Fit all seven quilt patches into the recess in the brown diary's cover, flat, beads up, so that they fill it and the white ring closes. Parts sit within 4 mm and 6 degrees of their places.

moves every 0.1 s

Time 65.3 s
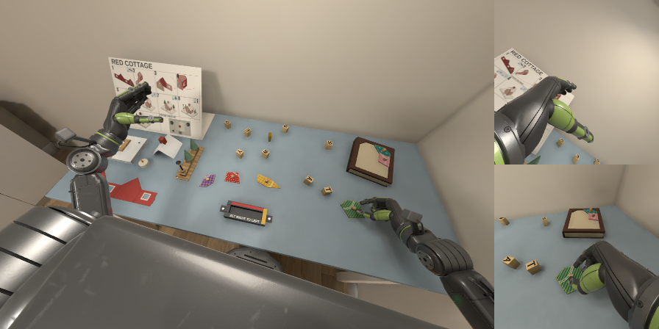C556 R600642303452578541565500576011t515528624i515566625m506543574r490540566l478539559e614594189 L432578354587501549546535418096t515512623i521394624m504394625r487393622l472396602e418623246

R495513503t500504500i500496500
R496511502
R498508501t500504500i500495500
R499504501t499504500i500495500
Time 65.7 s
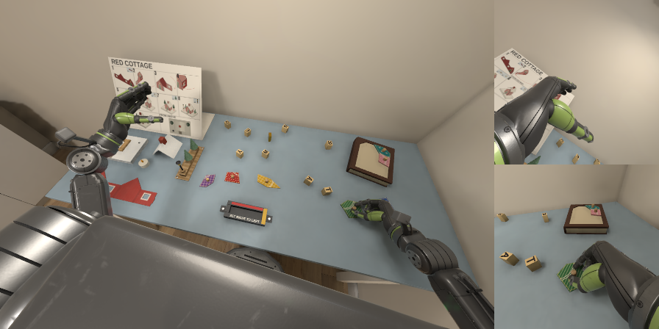C556 R599647304452578541565500576006t516532624i516562625m506543574r490540566l478539559e612598190 L432578353587501549546535418096t515512623i521394624m504394625r487393622l472396602e418623246

Ri500495500
Rt500504500i501495500
Rt500504500i500499500
Rt500504498i501495498
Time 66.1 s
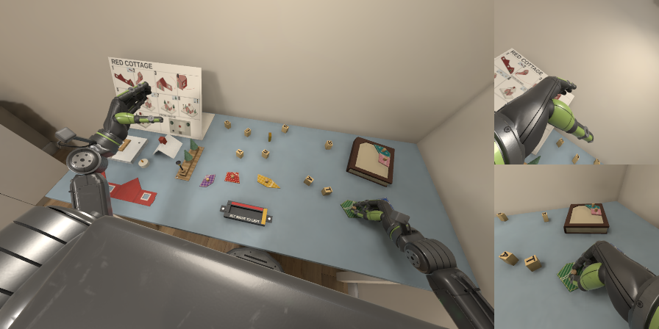C556 R599647304452578541565500576002t516534625i516559626m506543574r490540566l478539559e612598190 L432578354587501549546535418096t515512623i521394624m504394625r487393622l472396602e418623246

Rt500509497i501490496m500500497r500500498l501500498
Ri502489496r500500497
Rt500505498i501494498m500500497l501500497
R500499500m500500497r500500497
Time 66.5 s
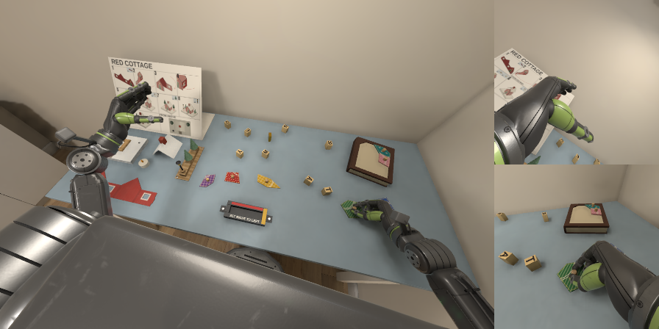C556 R599647304452578541565500576001t515534624i516557625m506543571r490540563l479539557e612598190 L432578353587501549546535418096t515512623i521394624m504394625r487393622l472396602e418623246

Rm500500497r500500497l500500498
R500498500t500506499m500500497r500500497l500500498
R500494500
R500487500i501495499m500500497r500501498l500501498e505494499
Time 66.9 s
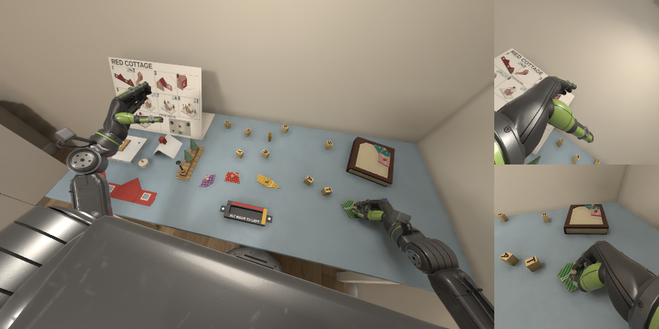C556 R599645304452578541565500576001t515534624i516557625m507544568r490540560l479539555e612598190 L432578353587501549546535418096t515512623i521394624m504394625r487393622l472396602e418623246

R502476503500503500500e505495500
R506468508500507500500e503499503
R517467519500510500500m500501499r499501499l500501499e503505515
R528472531500512500500e505511528
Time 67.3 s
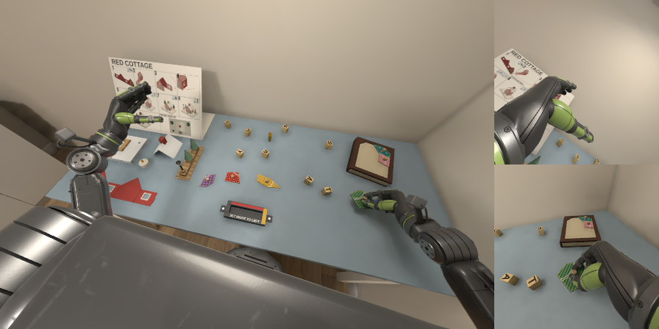C556 R604633310457578546573500568001t515534624i516558626m507544565r490541559l478541553e614598192 L432578354587500549546535418096t515512623i521394624m504394625r487393622l472396602e418623247

R535484539500513500500
R537494542500513500500
R538499543500513500500t501506498i500494498r500501499
R537500542500513500500t502508497i501492497m500500499l500500499
